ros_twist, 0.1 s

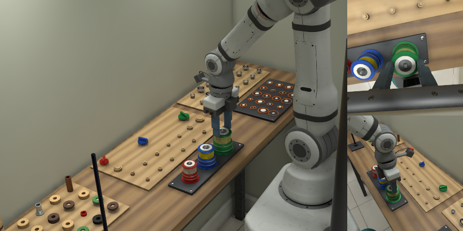R 358 -60 84, 0 0 -100, -17 -99 0, 44. Camera -362 1234 994, 49 -71 -50, -84 -53 -7

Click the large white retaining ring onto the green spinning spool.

twist: {linear: {x: 0.000, y: 0.000, z: 0.020}, angular: {x: 0.00, y: 0.00, z: 0.00}}
gripper: {position: 0.044}
